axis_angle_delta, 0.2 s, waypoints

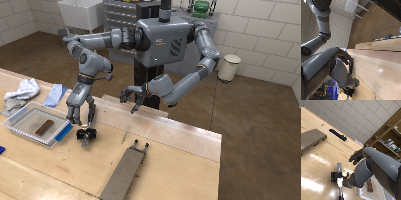R 396 -531 1041, 9 -2 -100, 62 -78 7, 60, tips 17 8 124, 27 85 125, 6 86 125, -13 40 67. L 365 -334 1003, 3 -53 -85, 97 22 -10, 61, tips 17 -8 123, 27 -85 125, 6 -85 125, -13 -40 67. Camera 929 -513 1570, -66 34 -67, 42 91 5

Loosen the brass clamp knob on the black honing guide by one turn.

right position: 0.1 -0.2 -0.8; gripper: 5.2; thumb: 0.0 0.7 0.0; index: -0.1 -0.6 0.0; middle: 0.0 -0.6 0.0; ring: 0.0 0.0 0.0
left position: 0.1 0.1 0.0; rotation: -0.65 -0.70 -0.30 0.1; gripper: 6.1; thumb: 0.0 0.0 0.0; index: 0.0 0.0 0.0; middle: 0.0 0.0 0.0; ring: 0.0 0.0 0.0
